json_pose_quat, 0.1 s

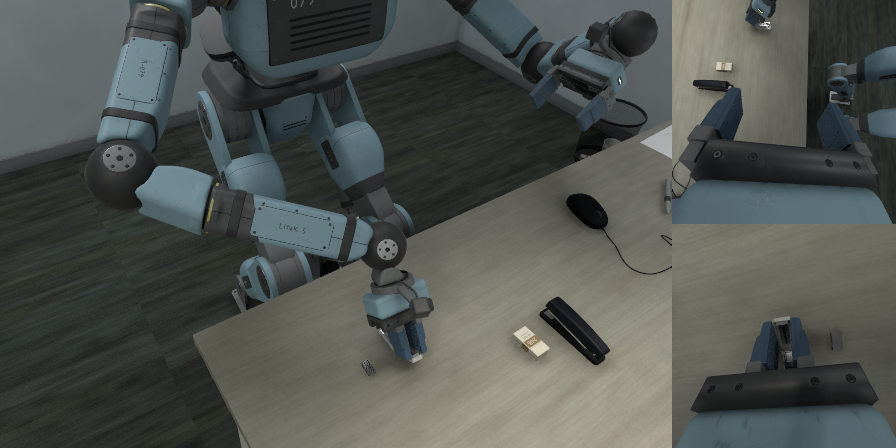R 707 -203 39, 60 -3 -80, -5 -100 0, 18. L 576 199 294, 1 -79 -61, -99 6 -9, 94. Camera 1046 -586 751, -61 42 -67, 54 84 3
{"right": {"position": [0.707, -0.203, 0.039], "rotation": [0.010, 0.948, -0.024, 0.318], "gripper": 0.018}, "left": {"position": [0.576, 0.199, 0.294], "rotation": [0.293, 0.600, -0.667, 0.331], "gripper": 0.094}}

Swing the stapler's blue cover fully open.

{"right": {"position": [0.712, -0.203, 0.028], "rotation": [0.006, 0.976, -0.025, 0.218], "gripper": 0.000}, "left": {"position": [0.577, 0.199, 0.294], "rotation": [0.293, 0.600, -0.667, 0.330]}}
